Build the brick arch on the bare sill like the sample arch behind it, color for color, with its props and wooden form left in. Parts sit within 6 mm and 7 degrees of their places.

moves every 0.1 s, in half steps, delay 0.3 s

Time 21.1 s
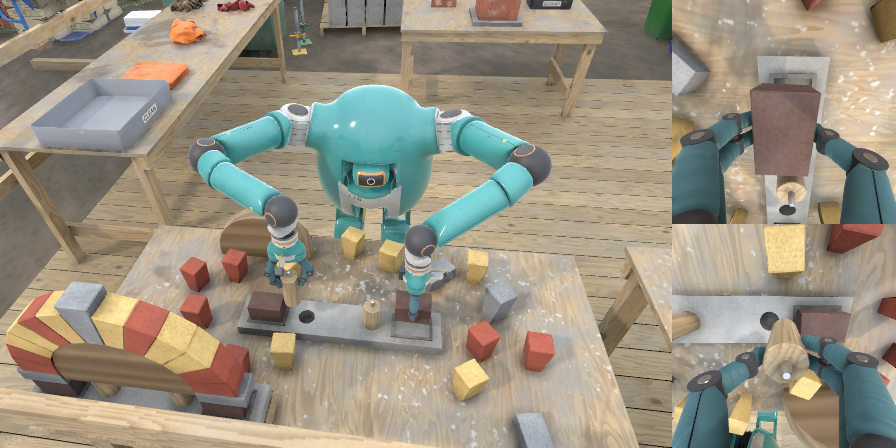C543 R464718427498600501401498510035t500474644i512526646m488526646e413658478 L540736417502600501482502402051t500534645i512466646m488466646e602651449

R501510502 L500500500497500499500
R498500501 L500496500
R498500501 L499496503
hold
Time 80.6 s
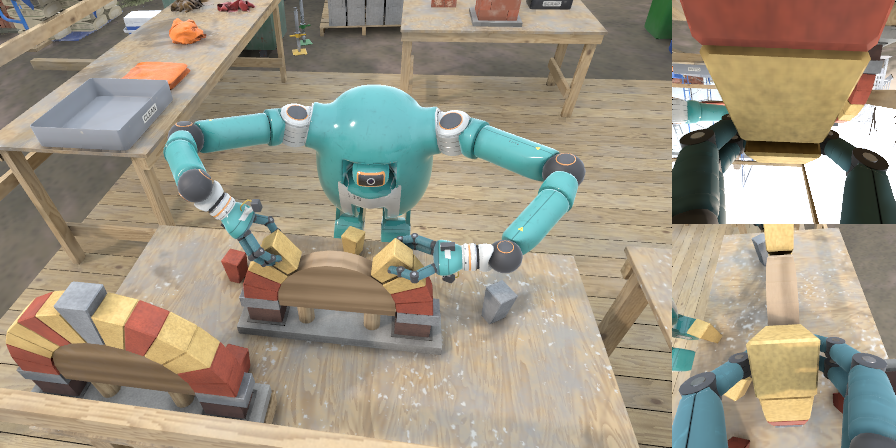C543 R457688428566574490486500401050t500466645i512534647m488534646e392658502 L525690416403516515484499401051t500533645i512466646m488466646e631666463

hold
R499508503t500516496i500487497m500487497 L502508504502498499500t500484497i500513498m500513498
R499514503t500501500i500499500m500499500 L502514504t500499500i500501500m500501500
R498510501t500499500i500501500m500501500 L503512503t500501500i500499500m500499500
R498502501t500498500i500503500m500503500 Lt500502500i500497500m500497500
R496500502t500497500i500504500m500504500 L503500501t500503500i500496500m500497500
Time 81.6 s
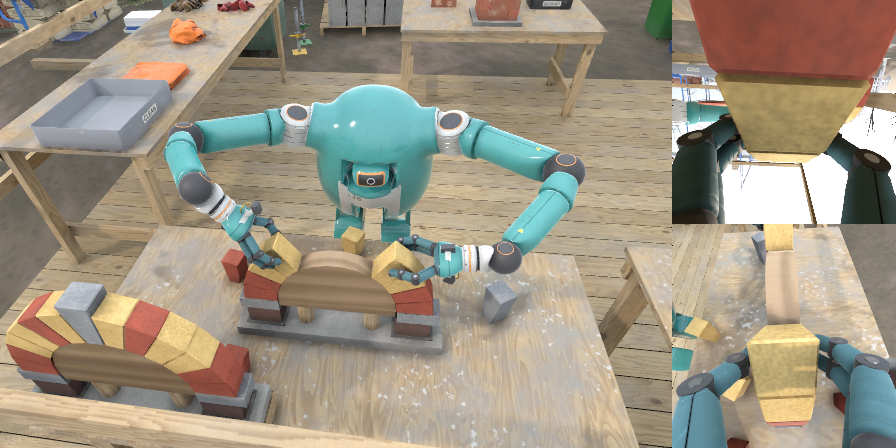C543 R457690429566574490486499401058t500462645i512538647m488538647e392658503 L526692417402517515485500401058t500537645i512462646m488463647e632667464

R471458508501500502500 L548452485500498474500m500498500e508442518
R487446512501498508500 L532442478500496463500e495430509
R511436517501496517500 L513438475500494459500
R528444516501496519500 L505440474500492457500
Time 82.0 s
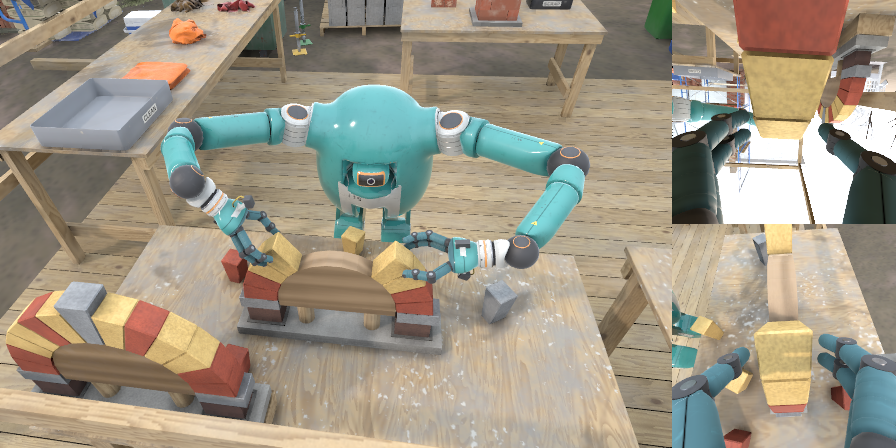C543 R452684429566574490485500401076t500453645i512546647m488546647e391656504 L535687415403522514486501401076t500547645i512454646m488455647e635664467

R534454514500496515500 L500440474500492459500
R529470512499498509500 L495452478500494468500
R521480509500498504500 L494464485500496478500
R510490504 L497480493500498489500
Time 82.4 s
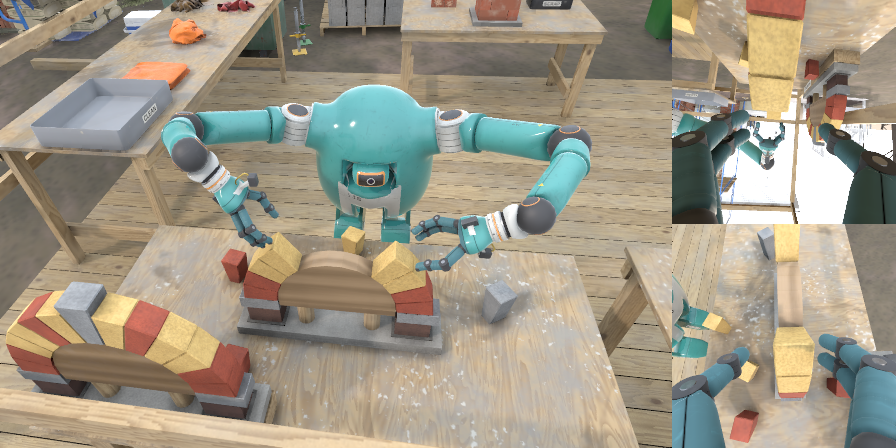C543 R455673433558581492488499401076t500452645i512546647m488546647e394651503 L538674409414550510491504400076t500547645i512454646m488454647e631650467

R504494500 L498490496
R502498499
hold
hold
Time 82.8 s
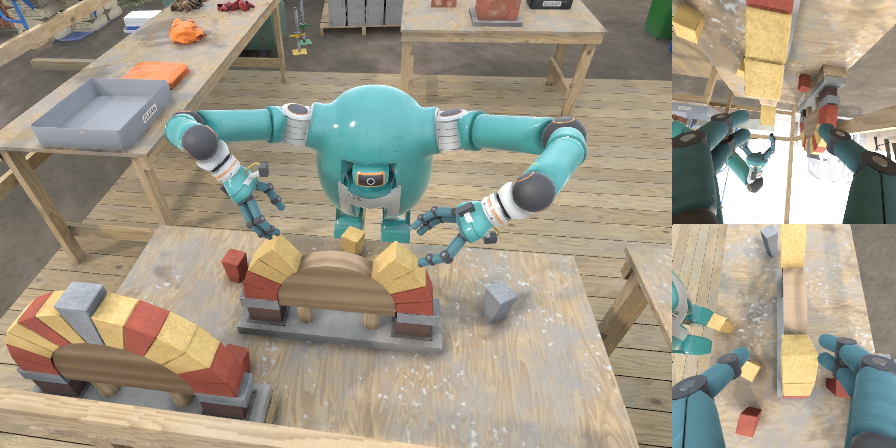C543 R458669434555583492489498401076t500452645i512546647m488546647e396648501 L537668406422562508494505400076t500547645i512454646m488454647e625642464

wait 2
B500498498
B501494493
B502488485
B503481477
B503475471
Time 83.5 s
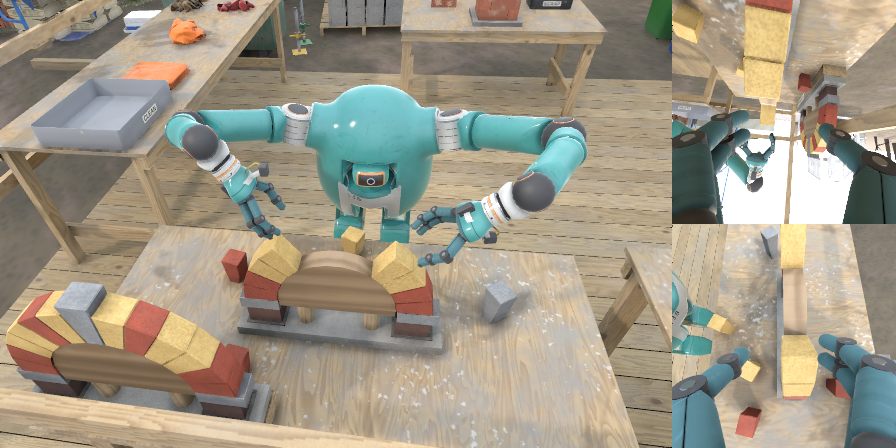C543 R458669434555583492489498401076t500452645i512546647m488546647e395648501 L537668406421561508494505400076t500547645i512454646m488454647e624642464

B504471466
B504468462
B504466460
B504465459
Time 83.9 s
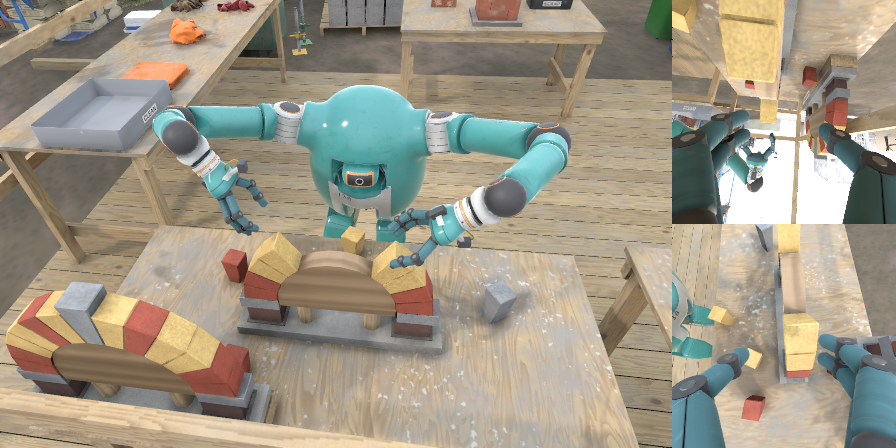C543 R444669438555583489483498401076t500452645i512546647m488546647e385648509 L521668406422561513488505401076t500547645i512454646m488454647e611642458

B504466460
B504468463
B503472467
B503477472
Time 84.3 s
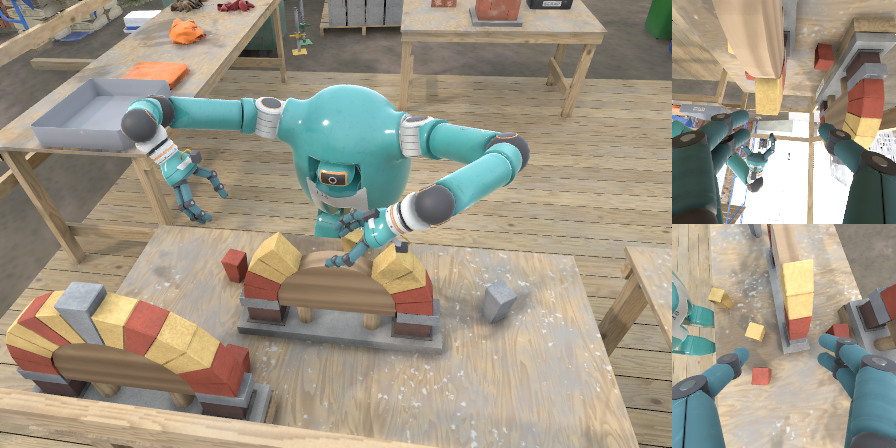C543 R416669449553583482471498404076t500452645i512546647m488546647e366648526 L488668408424561522476505403076t500547645i512454646m488454647e585642449

B502483479
B502489487
B502495493
B508496492
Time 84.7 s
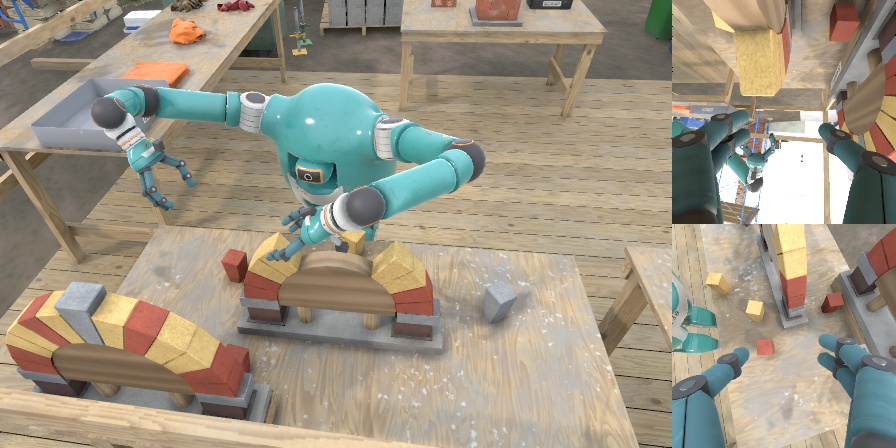C543 R393669462551583477462498408076t500452645i512546647m488546647e352648543 L461668413427561529466505406076t500547645i512454646m488454647e561642444

B520492482
B533486472
B538483468
R491506495502500499500 B533485472
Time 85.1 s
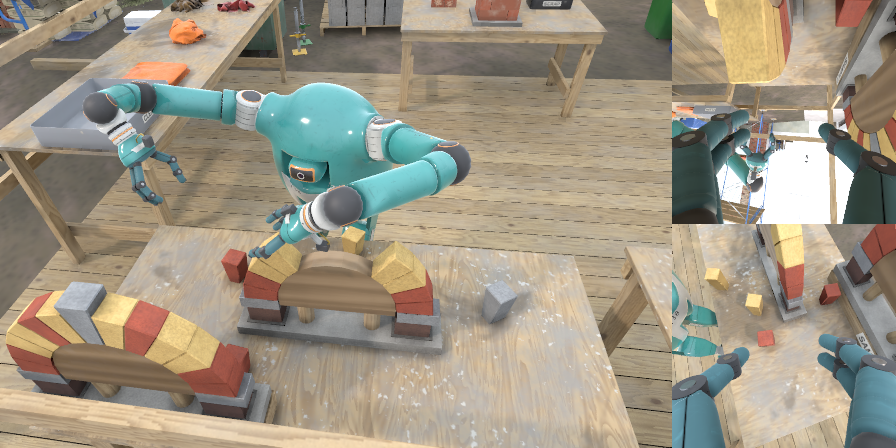C543 R387669465550583475459498409076t500452645i512546647m488546647e348648548 L454667414428561532463504407076t500547645i512454646m488454647e554642441

B519492484
hold
R514492507
hold
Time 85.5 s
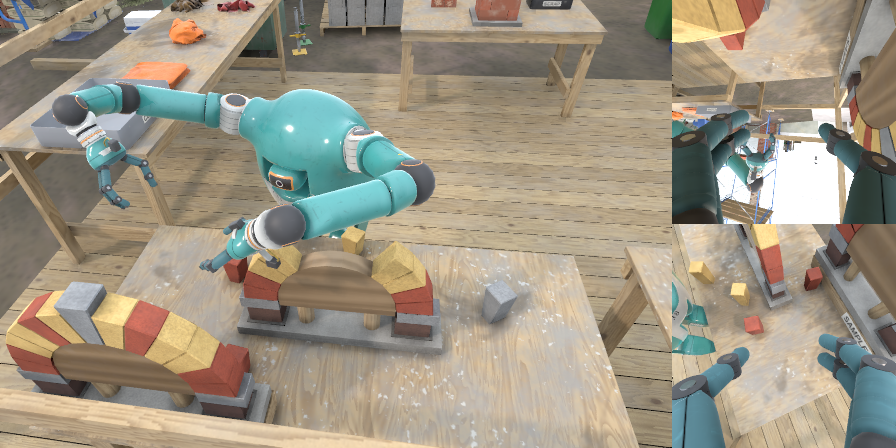C543 R366670463548583472451499413076t500452645i512546647m488546647e336648549 L427669406431562538455505411076t500547645i512454646m488454647e532642426

hold
hold
hold
hold
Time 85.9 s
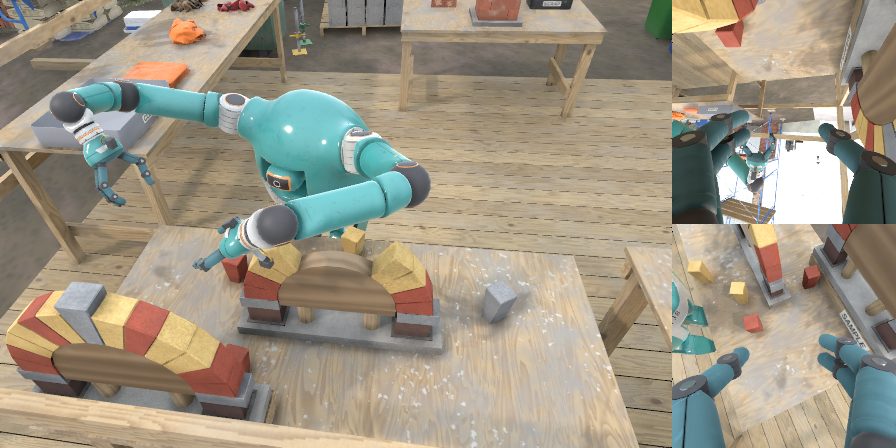C543 R367668464547583471450498413076t500452645i512546647m488546647e335648549 L428667407431561538455504411076t500547645i512454646m488454647e530642425

R510486503 L508486499
R524478505503498503500 L517476495497502497500
R557490511506496510500 L545486484490502487500
R585514517510494520500 L568514472484504476500
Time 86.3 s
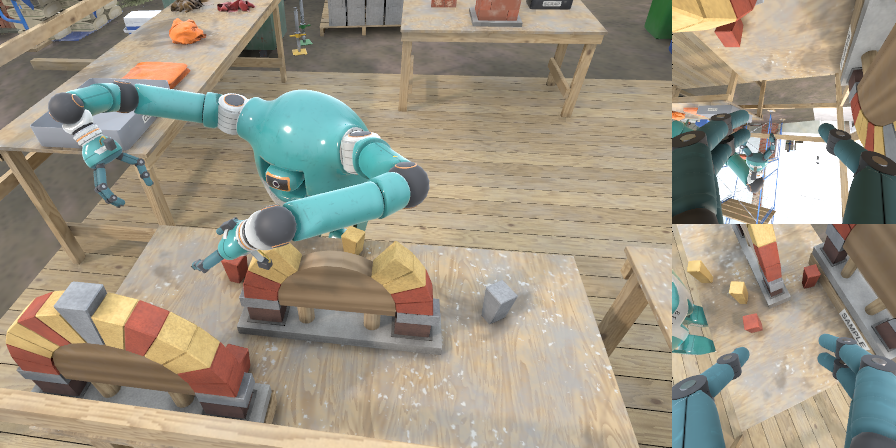C543 R366669464548583471450498413076t500452645i512546647m488546647e335648549 L427668407431561538455505411076t500547645i512454646m488454647e530642425

R594548518514494529500 L563554463480502467500
R590576515516492534500 L538588461480498463500
R581596512514492535500e518492445 L509610464482494462500
R572604512514492535500e524494436 L490616470482492462500e453500487
